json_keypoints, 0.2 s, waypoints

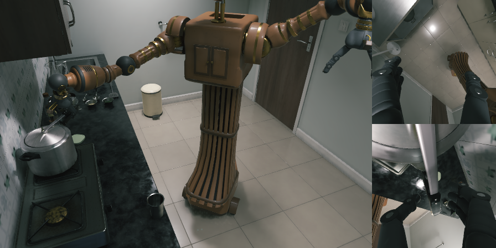R 655 -577 312, -26 -39 -88, 21 -92 34, 57, tips 0 -38 145, 23 37 146, 0 37 147, -23 37 146. L 425 602 627, 0 0 -100, 0 -100 0, 126, tips 0 76 145, 23 -74 147, 0 -74 147, -23 -74 147. Camera 1448 438 983, -76 -34 -55, -41 91 -1
{"right": {"points": [685.6, -530.5, 417.6, 646.7, -542.1, 298.3, 662.9, -612.6, 324.7], "thumb": [0.0, -38.0, 145.0], "index": [23.0, 37.3, 146.3], "middle": [0.0, 36.7, 146.8], "ring": [-23.0, 36.7, 146.5]}, "left": {"points": [424.7, 601.8, 746.6, 424.7, 528.7, 626.7, 424.6, 674.8, 626.6], "thumb": [0.0, 75.7, 144.9], "index": [23.0, -74.1, 146.5], "middle": [0.0, -74.1, 146.5], "ring": [-23.0, -74.1, 146.5]}}

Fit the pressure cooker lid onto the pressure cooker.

{"right": {"points": [686.4, -531.4, 417.1, 647.4, -542.6, 297.7, 663.8, -613.9, 324.4], "thumb": [0.0, -38.5, 145.0], "index": [23.0, 37.7, 146.4], "middle": [0.0, 36.6, 146.9], "ring": [-23.0, 37.1, 146.5]}, "left": {"points": [424.8, 601.7, 746.8, 424.8, 528.6, 626.8, 424.5, 674.7, 626.7]}}
